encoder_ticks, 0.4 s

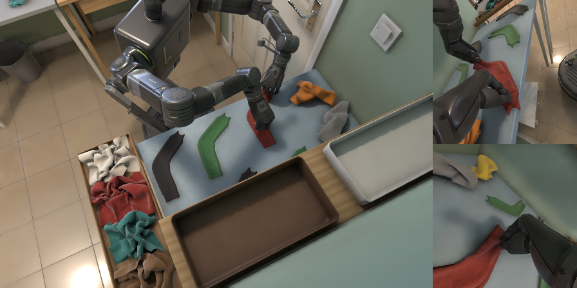R joints 120 19 -116 98 -112 82 -69, 574 -93 68, 6 -3 -100, 87 -49 7, 0, tips 15 40 126, 19 53 126, 4 50 127, -13 47 122, -28 49 109. L joints 78 36 -64 91 97 -75 -40, 510 88 26, 0 0 -100, -2 100 0, 0, tips 15 -43 125, 21 -49 125, 8 -50 127, -12 -47 122, -28 -49 109. Torso joints 192. Base. Camera 668 -619 1043, -21 34 -92, 88 47 -3
3417,2267,733,3162,776,2976,1258,0,15,40,126,19,53,126,4,50,127,-13,47,122,-28,49,109,2936,2462,1325,3087,3150,1197,1595,0,15,-43,125,21,-49,125,8,-50,127,-12,-47,122,-28,-49,109,192,0,0,2048

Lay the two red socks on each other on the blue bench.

3417,2267,733,3162,776,2976,1258,0,19,74,110,20,34,118,5,38,121,-13,47,122,-28,50,109,2937,2462,1325,3087,3150,1197,1596,18,15,-29,125,22,-64,125,4,-65,126,-13,-67,123,-28,-67,109,192,0,0,2048
